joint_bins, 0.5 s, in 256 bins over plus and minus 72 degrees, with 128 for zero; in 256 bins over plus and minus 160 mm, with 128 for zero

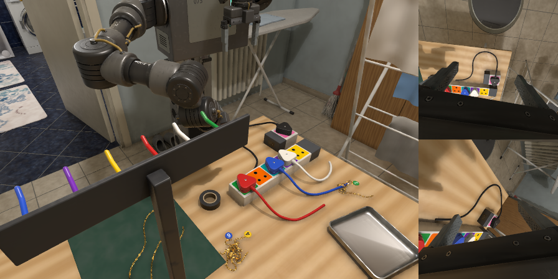R joints 83 39 -89 85 -74 40 78, 489 -184 147, -40 60 -69, -74 24 63, 110. L joints 135 0 -96 124 -57 33 -139, 317 -5 329, 0 0 -100, 0 100 0, 110. Torso joints 698. Camera 1050 -551 618, -69 39 -61, 51 86 -2

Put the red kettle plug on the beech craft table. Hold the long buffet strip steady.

155 103 93 111 130 118 119 255 128 128 128 128 128 128 128 255 129
